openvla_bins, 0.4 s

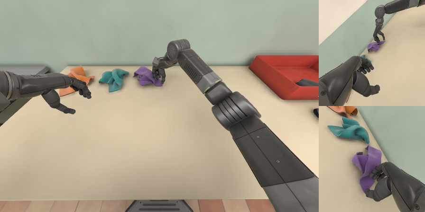R -1 -151 619, 0 66 75, -63 -58 51, 38, tips 15 21 124, 21 73 125, 4 74 125, -13 74 121, -28 75 110. L -267 -12 354, 7 53 84, -42 79 -46, 51, tips 15 -14 124, 21 -79 125, 4 -79 125, -12 -80 122, -27 -82 109. Base. Head 0 34. Camera 397, 0 -66 -75

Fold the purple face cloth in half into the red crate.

128 135 136 128 131 131 100 128 128 128 128 128 128 128 128 128 128 128 128 128 128 128 128 128 128 128 128 128 135 128 128 128 128 128 128 128 128 128 128 128 128 128 128 128 128 128 128 128 128
